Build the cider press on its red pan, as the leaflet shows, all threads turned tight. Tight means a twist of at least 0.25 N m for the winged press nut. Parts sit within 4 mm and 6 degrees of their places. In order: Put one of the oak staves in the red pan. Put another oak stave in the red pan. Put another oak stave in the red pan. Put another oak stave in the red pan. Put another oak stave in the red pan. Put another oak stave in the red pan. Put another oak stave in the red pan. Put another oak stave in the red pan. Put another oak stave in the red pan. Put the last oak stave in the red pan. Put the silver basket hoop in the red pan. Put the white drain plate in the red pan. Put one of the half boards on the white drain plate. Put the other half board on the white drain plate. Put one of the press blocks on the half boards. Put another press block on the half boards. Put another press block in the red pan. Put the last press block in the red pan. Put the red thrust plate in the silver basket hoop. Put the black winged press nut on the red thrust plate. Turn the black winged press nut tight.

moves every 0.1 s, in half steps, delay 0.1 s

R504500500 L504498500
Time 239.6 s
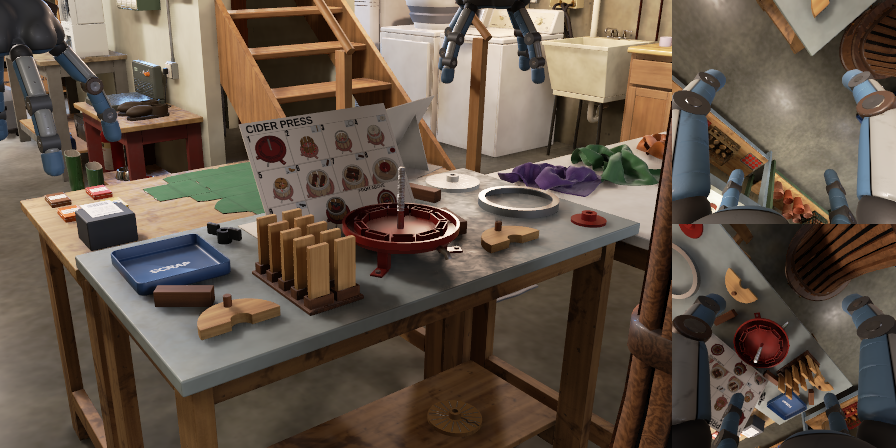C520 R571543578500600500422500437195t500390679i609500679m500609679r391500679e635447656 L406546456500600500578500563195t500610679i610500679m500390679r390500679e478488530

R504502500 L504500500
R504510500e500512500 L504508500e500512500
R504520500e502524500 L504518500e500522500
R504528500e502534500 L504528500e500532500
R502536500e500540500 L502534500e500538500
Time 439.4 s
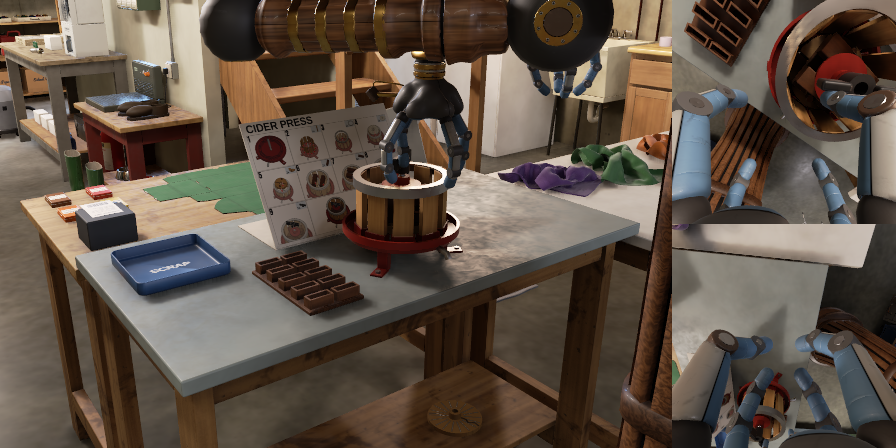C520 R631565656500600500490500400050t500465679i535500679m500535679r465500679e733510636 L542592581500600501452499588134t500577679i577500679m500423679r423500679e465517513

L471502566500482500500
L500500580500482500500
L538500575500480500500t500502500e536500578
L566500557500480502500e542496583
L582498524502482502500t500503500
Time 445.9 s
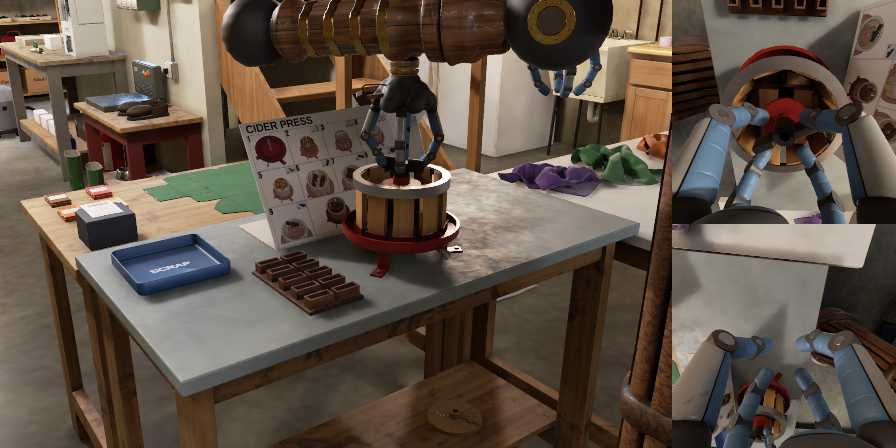C520 R631566656500600500490500400050t500465679i535500679m500535679r465500679e733509636 L535594608500600500403500524063t500542679i541500679m499458679r459500679e471520525

L500498498500580500500e500494502
L500498498500580500500
L502498498500564500500m504500500
L502498500502532500500t500499500
L504498500m507501500
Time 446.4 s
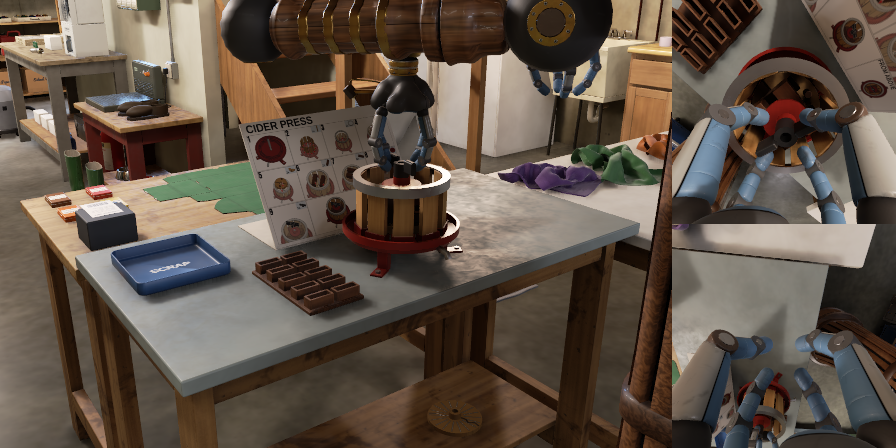C520 R631565656500600500490500400050t500465679i535500679m500535679r465500679e733510636 L534594607499600500438500578065t500542679i541500679m493457679r459500679e471519525

hold
hold
L504498500500470498500t500499499m509501500e502500504
L504494500500442498500m510502500
L502470498500458500500m509502499
L500448496m501501500
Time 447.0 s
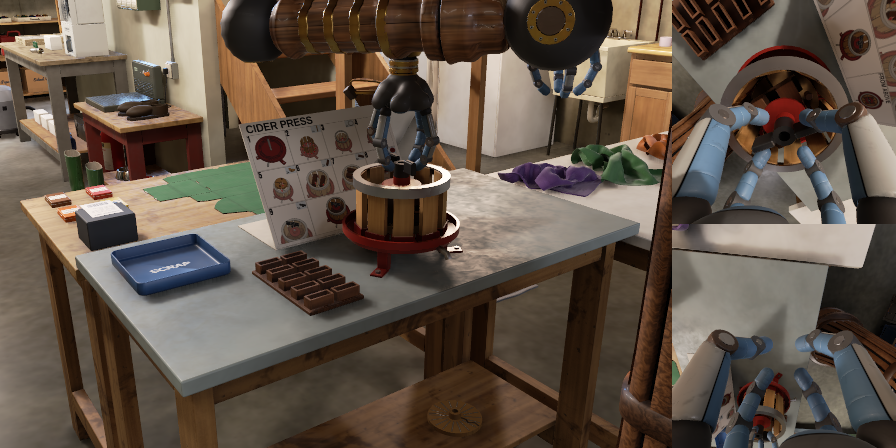C520 R631566656500600500490500400050t500465679i535500679m500535679r465500679e733509635 L535594608500600500422500562063t500541679i541500679m501458679r459500679e471519525

L500456496m498500500
L497476490t500503500i503500500m496496500r497500500
L481474465t500509501i509500500m497491500r492500500e484482471
L461464437500502500500i508500500e469474438
L447462414500504500500t500505500e459480411
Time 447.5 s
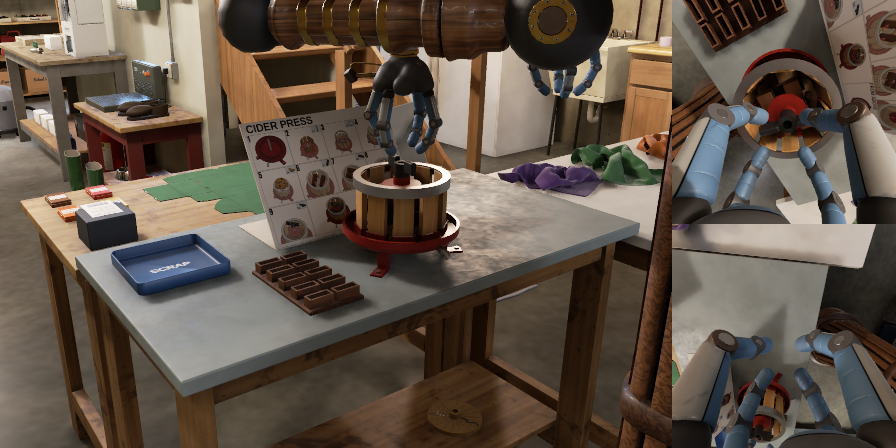C520 R631566656500600499490499400050t500465679i535500679m500535679r465500679e733509636 L534584605500600500418500557069t500545679i544500679m501456679r456500679e469513522

L442468400500504500500m500498500e462486401
L440472396500504500500e466488390
L440474398498504500500e472492388
L440476398498504500500e479492385
L440478398498504500500e485494379
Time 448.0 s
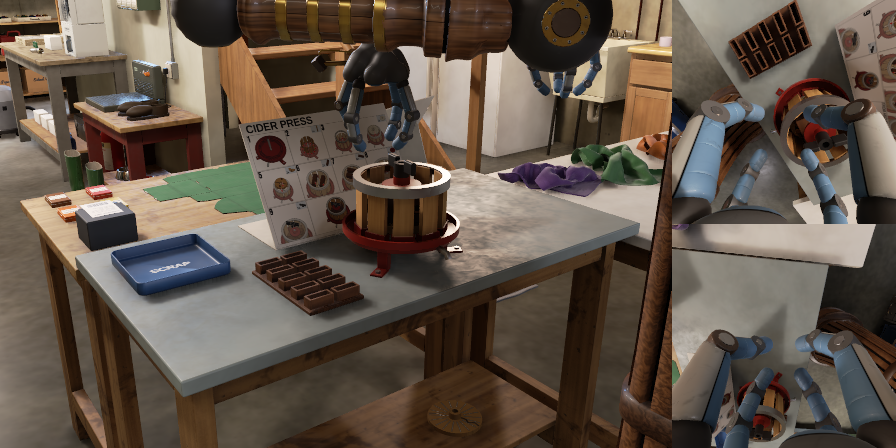C520 R631565656500600500490500400050t500465679i535500679m500535679r465500679e733510635 L518575579500600501420499560079t500549679i550500679m500450679r451500679e459509492

L440478398498504498500e493498376
L442478402e501496382
L454482419498502500500
L466486442
L482492471498502500500
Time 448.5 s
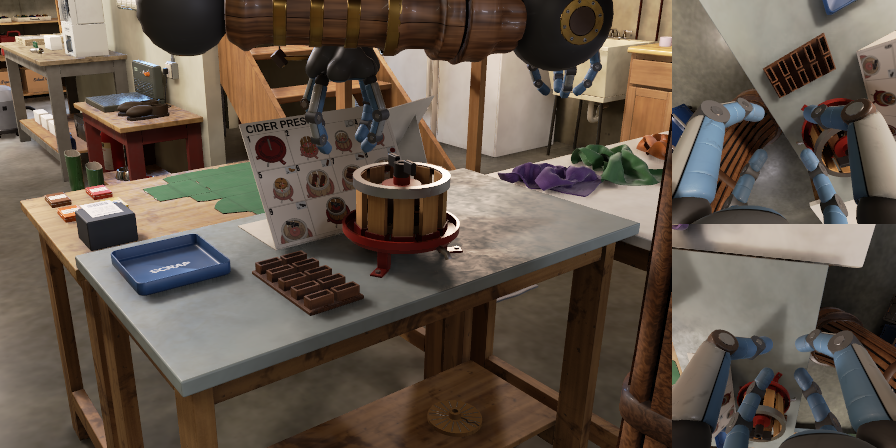C520 R631565656500600500490500400050t500465679i535500679m500535679r465500679e733510635 L503569553500600501422499563079t500549679i550500679m500450679r451500679e458508458

L495498490
hold
hold
hold
hold
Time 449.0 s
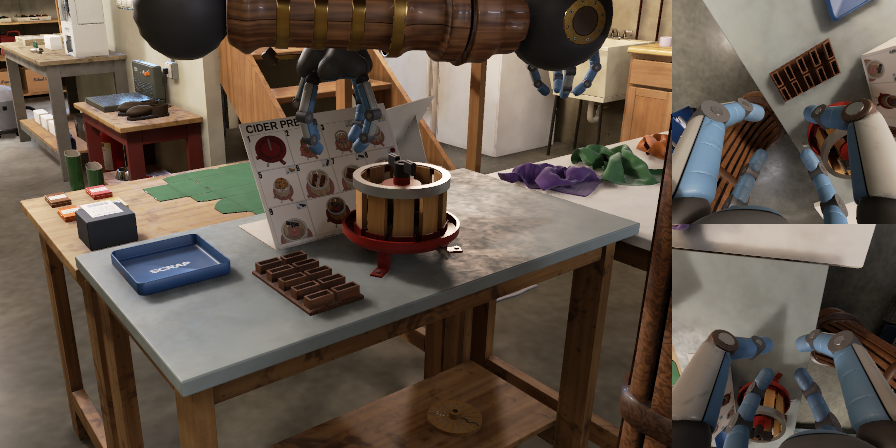C520 R631566656500600499490499400050t500465679i535500679m500535679r465500679e733510636 L500568549500600500423500564079t500549679i550500679m500450679r451500679e459508453

L502500496
hold
hold
hold
hold
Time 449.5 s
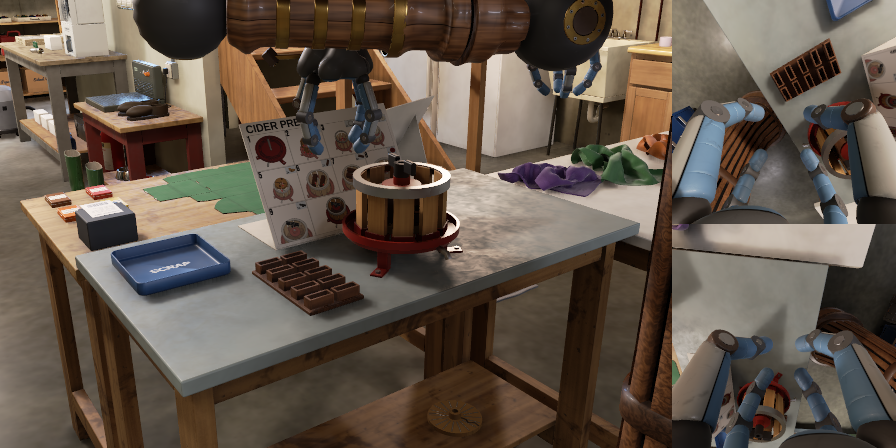C520 R631566656500600500490500400050t500465679i535500679m500535679r465500679e733509636 L500568549500600500423500564079t500549679i550500679m500450679r451500679e459508453

hold
hold
hold
hold
hold
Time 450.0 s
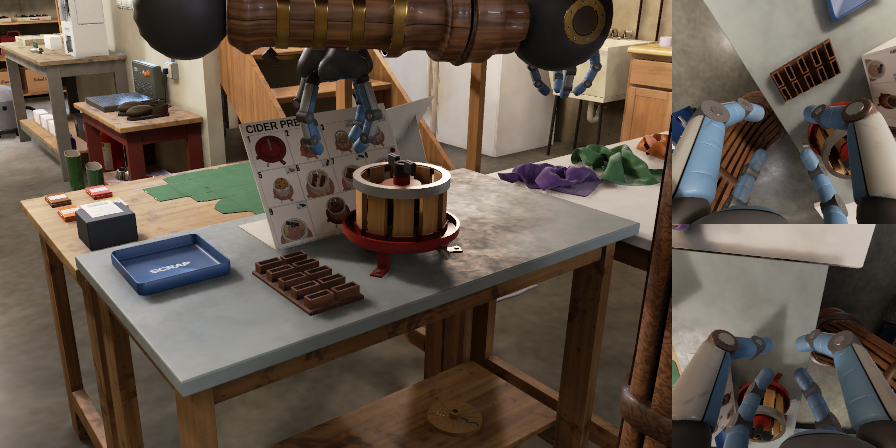C520 R631566656500600500490500400050t500465679i535500679m500535679r465500679e733509636 L500568549500600500423500564079t500549679i550500679m500450679r451500679e459508454

done
